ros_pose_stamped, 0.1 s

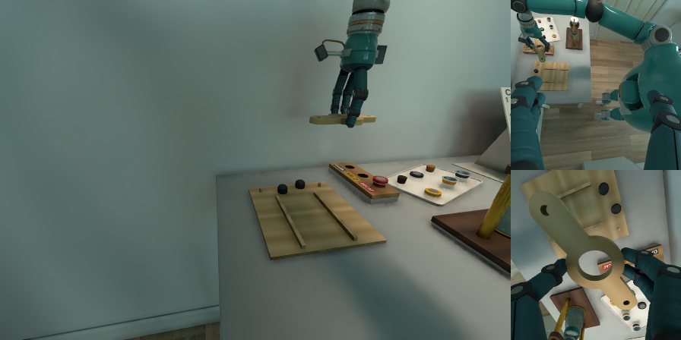R 619 -272 976, 0 6 -100, 97 -25 -2, 64, tips 0 -42 145, 12 38 147, -12 39 147. L 380 85 1381, -16 -67 -72, -98 5 17, 126, tips 0 75 145, 12 -74 147, -12 -74 147. Base. Head -9 24. Camera 199 -14 1052, 90 -14 -41, -15 -99 0
right_pose: {position: {x: 0.6188, y: -0.2715, z: 0.9764}, orientation: {x: -0.792, y: -0.610, z: -0.016, w: 0.023}}
right_gripper: {position: 0.0637}
right_thumb: {thumb_x: 0.0000, thumb_y: -0.0425, thumb_z: 0.1452}
right_index: {index_x: 0.0115, index_y: 0.0379, index_z: 0.1467}
right_middle: {middle_x: -0.0115, middle_y: 0.0387, middle_z: 0.1466}
left_pose: {position: {x: 0.3796, y: 0.0855, z: 1.3814}, orientation: {x: 0.660, y: -0.652, z: 0.195, w: 0.319}}
left_gripper: {position: 0.1261}
left_thumb: {thumb_x: 0.0000, thumb_y: 0.0751, thumb_z: 0.1454}
left_index: {index_x: 0.0115, index_y: -0.0741, index_z: 0.1465}
left_middle: {middle_x: -0.0115, middle_y: -0.0741, middle_z: 0.1465}
base: {forward: 0.0000, left: 0.0000, turn_left: 0.000}
head: {pan: -0.150, tilt: 0.420}

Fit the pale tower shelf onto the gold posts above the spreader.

right_pose: {position: {x: 0.6189, y: -0.2722, z: 0.9763}, orientation: {x: -0.792, y: -0.610, z: -0.016, w: 0.023}}
right_gripper: {position: 0.0487}
right_thumb: {thumb_x: 0.0000, thumb_y: -0.0235, thumb_z: 0.1422}
right_index: {index_x: 0.0115, index_y: 0.0232, index_z: 0.1447}
right_middle: {middle_x: -0.0115, middle_y: 0.0229, middle_z: 0.1445}
left_pose: {position: {x: 0.3797, y: 0.0852, z: 1.3814}, orientation: {x: 0.660, y: -0.652, z: 0.195, w: 0.319}}
base: {forward: 0.0011, left: 0.0028, turn_left: -0.071}
